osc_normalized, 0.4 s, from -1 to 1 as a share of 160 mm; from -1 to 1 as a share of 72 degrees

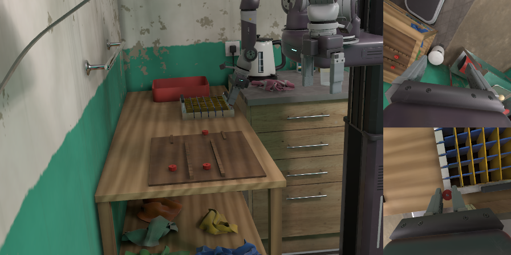R 295 -421 72, 39 1 -92, 1 -100 0, 25. L 186 433 318, 0 0 -100, -35 94 0, 94. Base. Camera 560 1507 571, -4 -95 -30, -100 6 -6

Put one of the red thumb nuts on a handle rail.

[-0.001, -0.006, -0.055, 0.000, 0.000, 0.000, 0.65, 0.000, 0.000, 0.000, 0.000, 0.000, 0.000, -1.00, 0.000, 0.000, 0.000]
